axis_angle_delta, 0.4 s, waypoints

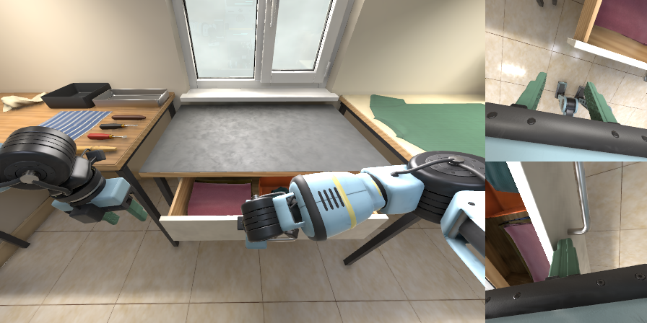R 470 -27 125, 37 4 -93, -93 0 -37, 0. L 434 275 248, 8 -9 -99, 7 -99 9, 60. Base. Head 0 43. Camera 241 0 610, 73 0 -68, 0 -100 0

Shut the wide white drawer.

right position: 5.5 -0.1 0.0; rotation: 0.08 -1.00 0.03 5.0
left position: 0.0 0.0 0.0; rotation: 0.75 0.63 0.18 0.4
base: 0.1 0.0 0.0
